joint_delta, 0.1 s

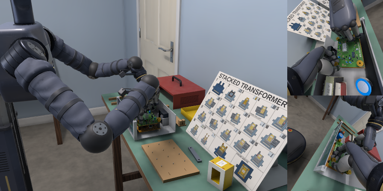R joints 42 38 -48 104 81 -78 -44, 459 -102 888, 0 -1 -100, -4 100 -1, 8, tips 12 33 123, 24 57 125, 6 56 125, -10 40 62, -21 40 56. L joints 46 23 -52 97 53 -72 -4, 532 15 889, 0 2 -100, -53 85 1, 7, tips 17 -35 124, 25 -57 126, 5 -56 125, -10 -40 62, -21 -40 56. Torso joints 708. Base. Camera 244 -1077 1397, 22 90 -37, 97 -24 -2

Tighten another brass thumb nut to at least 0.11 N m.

R454532517587373572743492t506518494i498491497m500491496r500500497l500500498 L537491497417667486238493t499478492i497511496m500509496r500500497l500500498 T499
